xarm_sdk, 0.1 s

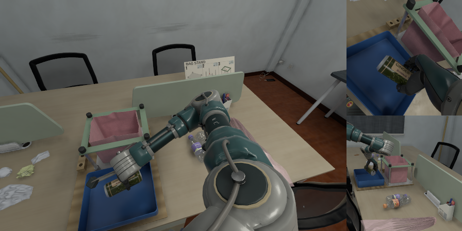R 412 -121 879, -20 14 -97, 93 -28 -23, 49, tips 15 15 124, 21 79 125, 4 79 125, -13 79 121, -28 90 109. Base. Head -50 45. Camera 106 -66 1513, 45 -54 -71, -76 -64 0
arm.set_servo_cartesian([412.4, -120.7, 879.2, -166.5, -4.5, 72.5])
arm.set_gripper_position(438)
arm.move_thumb(15.2, 14.9, 124.0)
arm.move_index(21.1, 79.4, 125.1)
arm.move_middle(3.8, 79.2, 125.1)
arm.move_ring(-12.5, 79.0, 121.4)
arm.move_little(-27.6, 90.2, 108.9)
base.move(0.0, 0.0, 0.0)
head.move(-49.9, 45.0)

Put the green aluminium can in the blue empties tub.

arm.set_servo_cartesian([438.7, -91.1, 878.7, -165.3, -3.3, 62.4])
arm.set_gripper_position(306)
arm.move_thumb(13.2, 31.9, 121.0)
arm.move_index(20.9, 69.2, 124.1)
arm.move_middle(3.9, 74.0, 124.1)
arm.move_ring(-12.4, 76.1, 121.0)
arm.move_little(-27.6, 90.3, 109.0)
base.move(0.0, -0.1, 0.0)
head.move(-49.8, 45.0)
